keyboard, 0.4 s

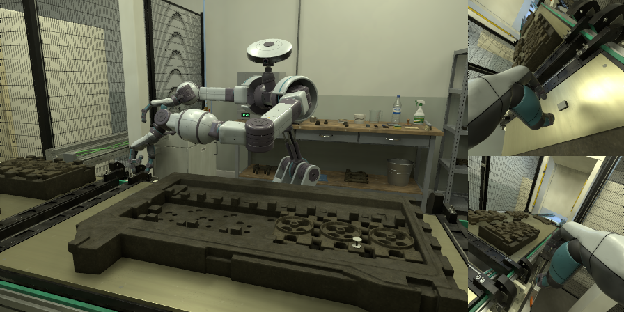R -459 240 1840, -38 91 -18, -92 -37 10, 65, tips 22 15 153, 29 101 154, 5 101 155. L -422 402 1444, -5 94 -33, 98 -1 -18, 25, tips 21 -27 153, 22 -90 155, 9 -54 93. Camera 1411, 0 23 97, 100 0 0

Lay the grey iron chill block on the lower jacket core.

R> w1 L> a20 f50 s11 e1
